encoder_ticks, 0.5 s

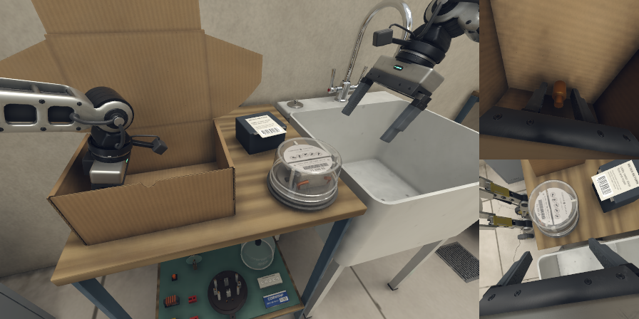R joints 125 57 -123 71 -47 90 -85, 481 -348 162, -3 42 -91, 100 8 0, 110. L joints 110 28 -123 90 -79 82 -30, 481 198 23, -2 26 -96, -100 -9 0, 46. Torso joints 337. Base. Camera 125 -15 374, 78 -13 -61, -17 -99 0
3465,2696,644,2857,1513,3077,1083,110,3301,2368,653,3069,1150,2977,1706,46,337,0,0,2048

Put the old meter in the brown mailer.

3465,2696,644,2856,1513,3077,1083,110,3382,2333,730,3032,1235,3081,1696,46,337,0,0,2048
